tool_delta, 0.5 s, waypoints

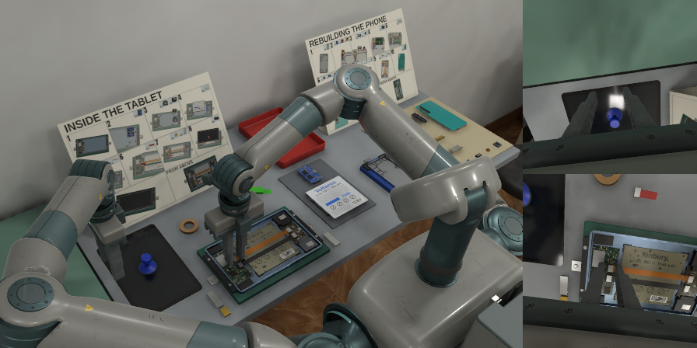R -33 989 818, 0 100 1, 81 0 59, 21. L -303 953 756, 0 100 -1, -59 1 81, 50. Camera 1022, 2 66 75, 100 -3 0

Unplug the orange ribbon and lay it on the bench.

R499501503500500500479 L500500500500500500500
